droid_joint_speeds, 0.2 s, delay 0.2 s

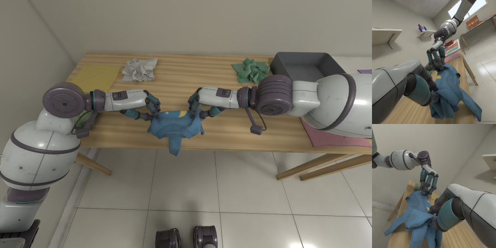R joints 94 70 -87 137 61 -21 12, 517 -67 964, 20 39 -90, 39 81 44, 1, tips 20 43 154, 34 63 155, 7 66 156. L joints 37 38 -10 132 81 -70 -29, 521 90 961, 14 -41 -90, -27 86 -43, 0, tips 20 -46 154, 29 -66 156, 6 -65 155. Torso joints 444. Base. Head -5 57. Camera 203 -5 1385, 54 -4 -84, -8 -100 0

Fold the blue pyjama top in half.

[-0.13, -0.05, -0.01, -0.12, -0.10, 0.09, -0.04, 1.00, 0.000, 0.000, 0.000, 0.000, 0.000, 0.000, 0.000, 0.000, 0.000, -0.03, -0.04, -0.06, -0.14, -0.03, 0.06, -0.16, 1.00, 0.000, 0.000, 0.000, 0.000, 0.000, 0.000, 0.000, 0.000, 0.000, 0.000, 0.000, 0.000, 0.00, 0.00, 0.00]
